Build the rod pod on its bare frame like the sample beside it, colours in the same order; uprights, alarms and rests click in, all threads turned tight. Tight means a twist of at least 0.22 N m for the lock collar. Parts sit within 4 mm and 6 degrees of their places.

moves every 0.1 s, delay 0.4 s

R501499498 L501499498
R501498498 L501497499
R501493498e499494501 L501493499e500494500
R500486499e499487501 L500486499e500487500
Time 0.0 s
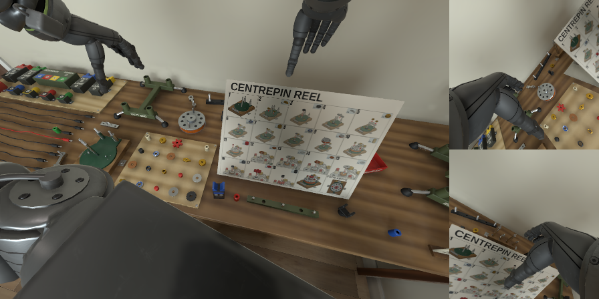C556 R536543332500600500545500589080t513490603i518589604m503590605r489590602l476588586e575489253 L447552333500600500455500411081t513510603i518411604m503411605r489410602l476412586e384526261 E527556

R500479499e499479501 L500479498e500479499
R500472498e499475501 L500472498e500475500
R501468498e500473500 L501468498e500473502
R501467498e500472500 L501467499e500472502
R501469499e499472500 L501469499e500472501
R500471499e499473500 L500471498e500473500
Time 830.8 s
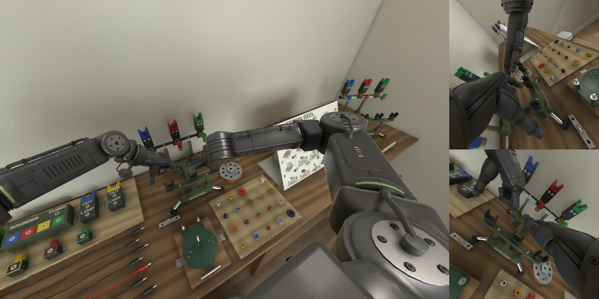C543 R481616340494599487448508585022t550585563i522618585m504622592r486614589l465597577e572564331 L452616338506599492417501444061t512511603i513411603m505463563r491466555l482467550e403558263 E470543

Rt493495503i500493503l505489469
Rt497497500m500500494r500500490l502501487
Rm500500495r500500496
Rl501500498
hold
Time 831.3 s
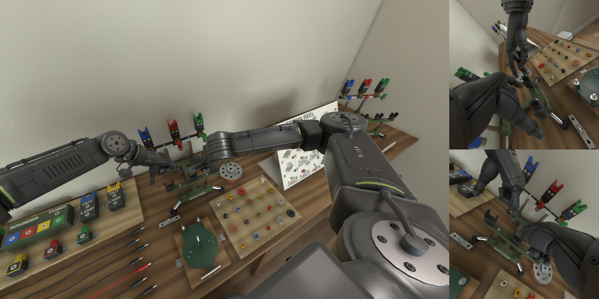C543 R481616340494599487448508585000t531569579i525598599m505533562r492532560l480531559e572564331 L452616338506599492417501444061t512511603i513411603m505463563r491466555l482467550e403558263 E470543

hold
hold
hold
hold
hold
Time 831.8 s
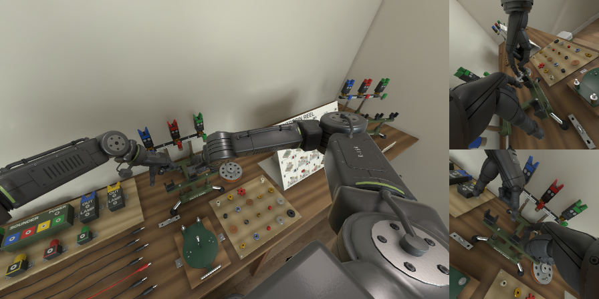C543 R481616340494599487448508585000t528566579i525593601m505533554r492532549l482531546e572564331 L452616338506599492417501444061t512511603i513411603m505463563r491466555l482467550e403558263 E470543

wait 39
Lt500495501i500512502
Lt500490501i500517502
Lt500487501i500516501
Lt500487500i500513500
Lt500488500i500505500
Lt500496500
Lt501490500i501511499m500500499r500500499
Lt500499500i500502500r501500500
Lt500496500
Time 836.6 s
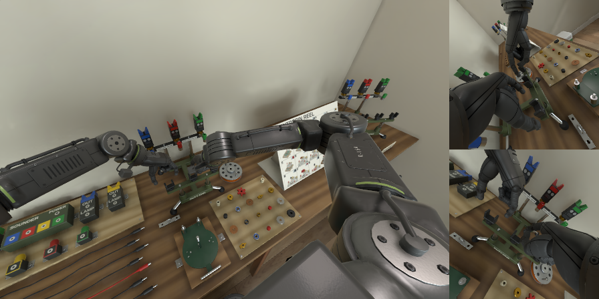C543 R481616340494599487448508585000t528566579i525593601m505533554r492532549l482531546e572564331 L452616338506599492417501444038t513497605i513430605m505463563r491466555l482467550e403558263 E470543

Lr500500501
L500500499m500500501
L500502499
L500504498499499501500
L500507498e503500502
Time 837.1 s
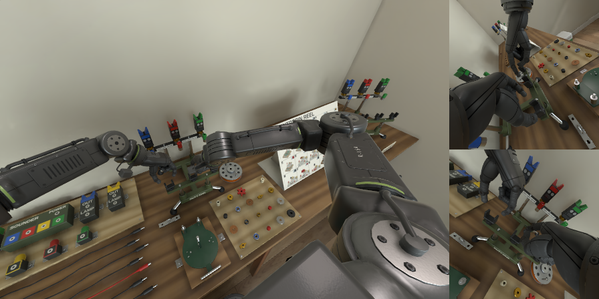C543 R481616340494599487448508585000t528566579i525593601m505533554r492532549l482531546e572564331 L452616338506599492417501444026t513488605i513436605m505463562r492466555l482467550e403558263 E470543

L500509498
L500510498500500500500
R498500497 L500511497
R495501495 L500511497
R491502492 L501511497
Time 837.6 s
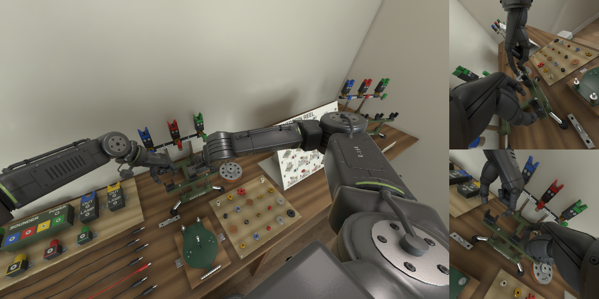C543 R481616340494599487448508585000t528566579i525593601m505533554r492532549l482531546e572564331 L452618338506599491418500443025t513487605i513434605m505463563r492466556l482467550e403558263 E470543

R487504489501499500500 L501511497
R485506487 L501509497
R485508487 L500508498
R488511489 L500506498
R491514491 L500504498
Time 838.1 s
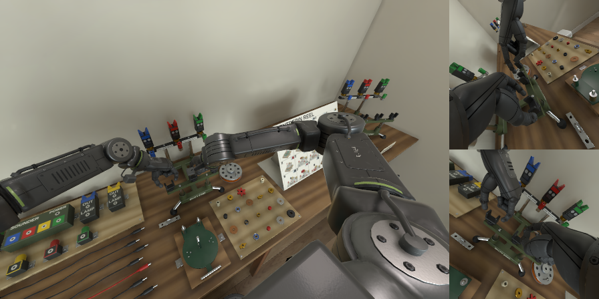C543 R480617339494599487448508585000t528566579i525593601m505533554r492532549l482531546e570564331 L452623338506599491418500443025t513487605i513434605m505463563r492466556l482467550e403561263 E470543

R494516494 L500502498
R496517496 L500501498
R497517497
R497515498
R498512497
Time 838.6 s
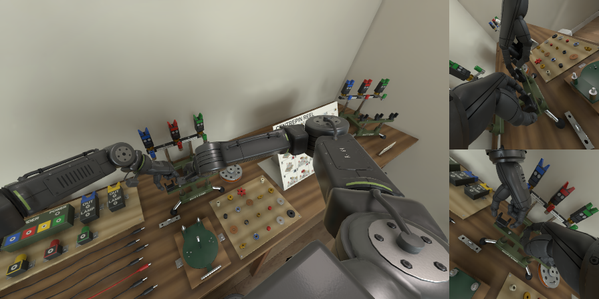C543 R475621335494599488448508585000t528566579i525593601m505533554r492532549l482531546e565568333 L452626338506599491418500443025t513487605i513434605m505463563r492466556l482467550e404563263 E470543

hold
hold
hold
hold
R500501499 Lt500495500i500505500
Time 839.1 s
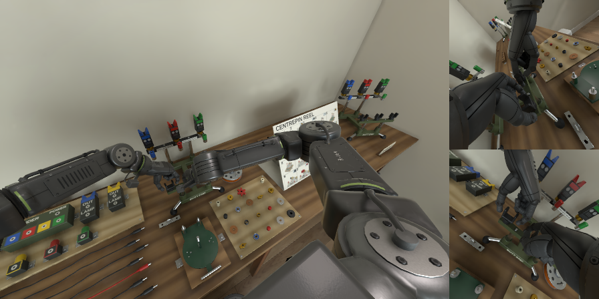C543 R473628334494599488448508585000t528566579i525593601m505533554r492532549l482531546e562571332 L452627337506599491418500443025t513487605i513434605m505463563r492466556l482467550e404563263 E470543

R499503499
R499505499 Lt500495500i500505500
R499505499 Lt500496500i500505500
R500505499 Lt500496500
R500504499 Lt500494499i500506499m500500499r500500499
R500504499 Lt502478493i503521493m500500498r500500498l500500499
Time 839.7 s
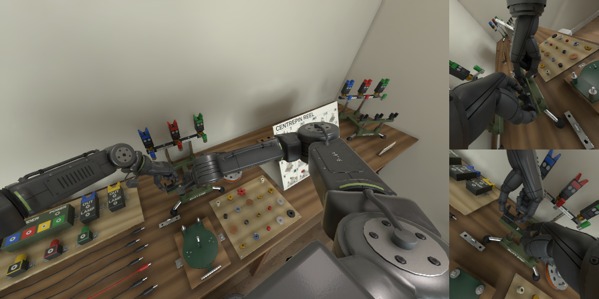C543 R473629334494599488448508585000t528566579i525593601m505533554r492532549l482531546e562572332 L452627337506599491418500443020t513483605i513438605m505463563r492466556l482467550e404563263 E470543

R500504499 Lt504465485i505534485m500500497r500500497l501500498
R500504499500500500500i499499501 Lt505462482i506537481
R500505499 Lt505462481i506538480m500500497r500500498l501500498
Lr500500498l500500498
Lm500500497r500500498
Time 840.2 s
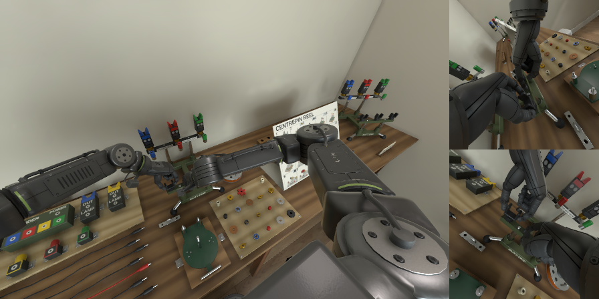C543 R473631334494599488448507585000t528566579i525593601m505533554r492532549l482531546e562573332 L452627338506599491418500443015t513480604i514441605m505463561r492466554l482467549e404563264 E470543

Lr500500498l500500498
Ri500497501 Lm500500497r500500498
hold
Lm500500498r500500498l500499498
Ri499497501
Lm500499498r500499498
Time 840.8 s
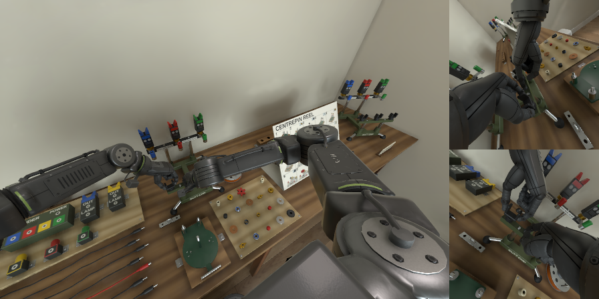C543 R473631334492599490448505585000t528566579i524593602m505533554r492532549l482531546e562574332 L452627338506599491418500443014t513479604i513441605m505463556r492466551l482467546e404563264 E470543

R500505498
R501507498i499496502
R501509498 L501498500
R501511499 L501497500
R500512499
L500496500
R501511499i499495502
R501510499i499493503
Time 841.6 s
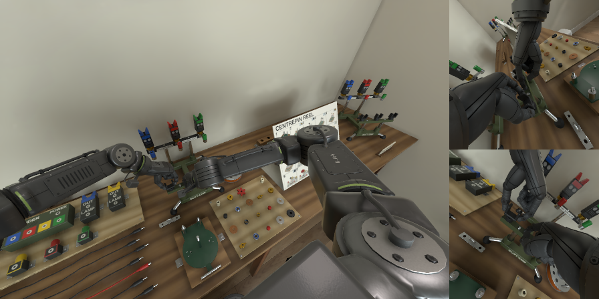C543 R472631334492599490448504585000t528566579i524594601m505533554r492532549l482531546e562574332 L452627338506599491418500443015t512479604i513441605m505462553r492465548l482466543e404563264 E470543

Ri499492503
Ri498491504
Ri498490504
Ri497489504
Ri497488504
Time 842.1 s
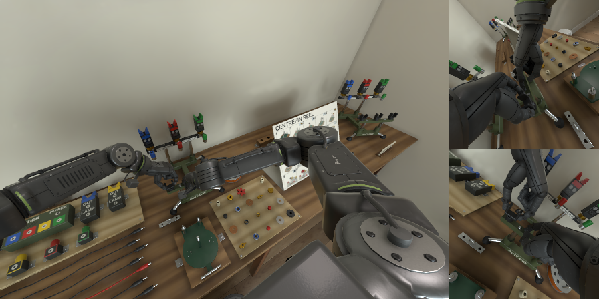C543 R472632334491599491448503585000t528566579i526597600m505533554r492532549l482531546e562575332 L452627338506599491418500443015t512479604i512441605m505462553r492465548l482466543e404563264 E470543

R501505498i497487504 L501497500
R501502498e495494503 L501499499
R501498498i497485505
R501494498496500496500i497485505 L500499499
R501492498493501493500i497487504
R501490498489502490500i498486504
R499490499485502486500i498490503e480482508
R498490500483503484500i499491502e474477509
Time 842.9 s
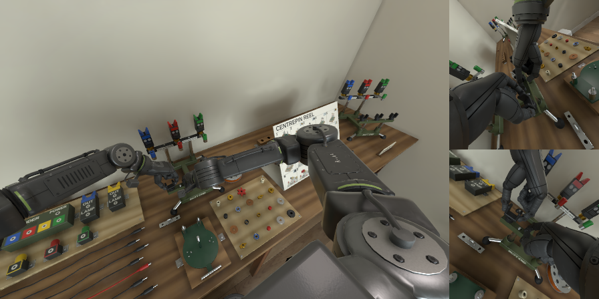C543 R472632334492599490448505585000t528566579i524595601m505533554r492532549l482531546e562573332 L452627337506599491418500443015t513479604i513441605m505462553r492465548l482466543e404563263 E470543

R497490500482503483500e471472509
R497491500483503484500e470474507
R498494500488502489500i501505499e477481504
R499498500i501509498e486487502
R500502499i502510498e492492501
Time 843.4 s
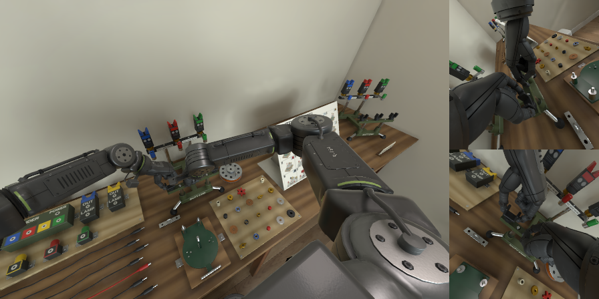C543 R472628334507596474453526584000t528566579i522583605m505533554r492532549l482531546e557568334 L452627337506599491418500443014t513479604i513441605m505462553r492465548l482466543e404563263 E470543

R500505499i501503499e494493501
R500505499i501505499e495493501
R500505500i501506498e495496500
Ri501509497e496497501
R500503500i501511497
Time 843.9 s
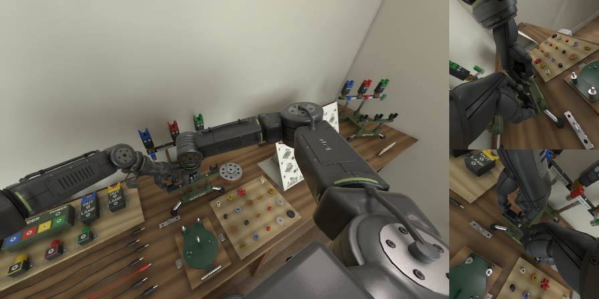C543 R472627334517590461459543581000t528566579i523585604m505533554r492532549l482531546e549561336 L452627337506599491418500443014t513479604i513441605m505462553r492465548l482466543e404563263 E470543

Ri501512496
Ri501513496
Ri501513495
Ri502515495
Ri502516494
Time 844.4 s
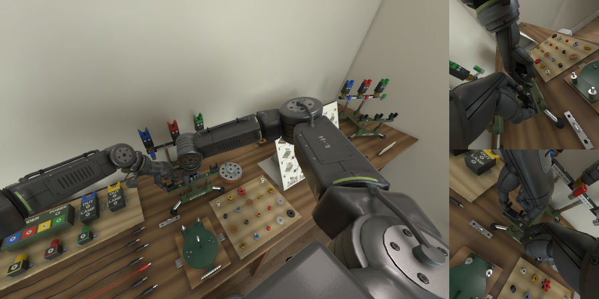C543 R472627334517590461459542580000t528566579i523583605m505533554r492532549l482531546e548557337 L452626338506599491418500443014t512478604i513441605m505462553r492465548l482466543e404563264 E470543

Ri502517494
Ri502518493 L500499500
Ri502519492
Ri502519491
Ri502519491 L500498500
Ri502520491
Ri502522490
hold
R499498502i503522489
R498493503i503523489e497494500
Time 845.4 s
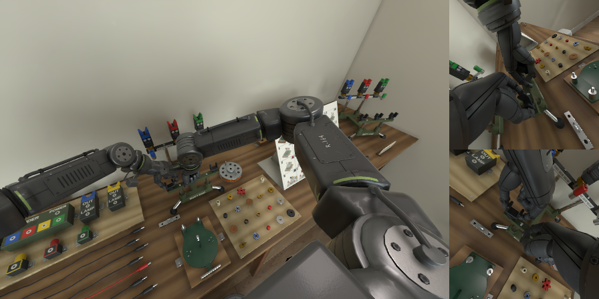C543 R472627334517590461458543580000t528566579i523586604m505533554r492532549l482531546e548557337 L452626338506599491418500443014t512479604i513441605m505462553r492465548l482466543e404563264 E470543

R498487503i503523488e498486501
R498479503i503525486e497477500
R498474505504500502500i503525485e499470499
R499473507509500504500i501511493e504472498 Le501499501
R501477509515499507500i498489507e509479498
R502481513522498510500i498483510e513487498
R503487516526498512500i498486508
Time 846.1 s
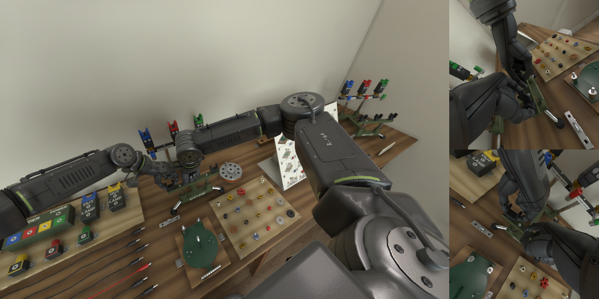C543 R472624334518590461459543580000t528566579i526605596m505533554r492532549l482531546e548555337 L452627338506599491418500443014t513479604i513441605m505462553r492465548l482466543e404564264 E470543

R502493518528498513500
R501496518528498513500
R501498517528497513500
R501499515525498512500
R501499512521498510500
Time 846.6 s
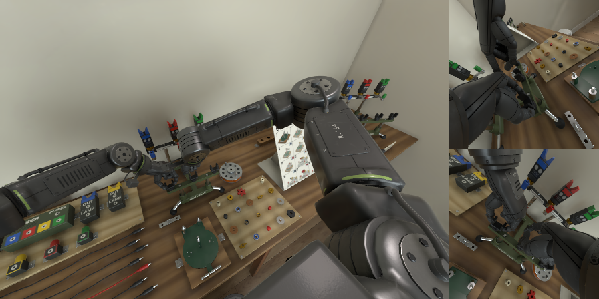C543 R472616340507599485454516587000t528566579i524594601m505533554r492532549l482531546e552546336 L452626338506599491418500443014t513479604i513441605m505462553r492465548l482466543e404562264 E470543

R501499508515499507500e503508500
hold
R500499501
hold
hold
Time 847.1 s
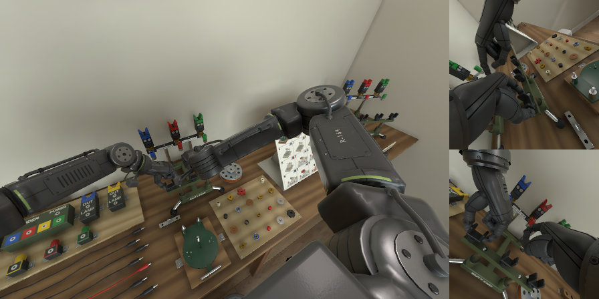C543 R472615348490597520452478585000t528566579i524592602m505533554r492532549l482531546e557550336 L452626338506599491418499443014t513479604i513441605m505462553r492465548l482466543e404562264 E470543

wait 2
Rt501500500i500502499m500500501
Rt508505498i500509495m500498512r500498503l500500501
Rt515511495i499515491m499517543r499503529l500499514
Rt517516490i499522484m499563548r496537552l494515536
Rt512517484i498516488m499591520r494585532l485553535
Rt504512486i499509492m500573493r495582506l482570511
Ri500506494l490552492
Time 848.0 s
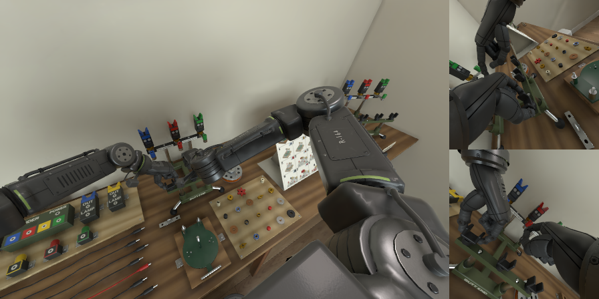C543 R472615349488596525452472583000t530567579i524595601m505532557r492531550l482531546e557551335 L452626338506599491418499443014t513479604i513441605m505462553r492465548l482466543e404562264 E470543

Rt499501499i499501499m500508494l499516492
Rt501493505i494483514m500484509r500496503l501502497
Rt497481511i491454525m499444511r501463514l502485508
Rt488470510i494432519m501421484r504428497l509452504
Rt477463502i498444507m502437461r505429465l514440481
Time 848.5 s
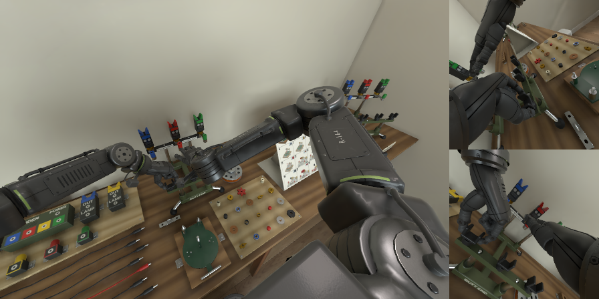C543 R472615349488596525452472583020t548587563i522618584m504621593r486613590l465595580e557551335 L452626338506599491418499443014t513479604i513441605m505462553r492465548l482466543e404562264 E470543

Rt478469496m503471462r504459455l511456467
Rt484479497i500489498r502490470l507485471
Rt492492497i500496499m500499494l503498486
Rt497497498
R497501497t498498498i501496499l500500497
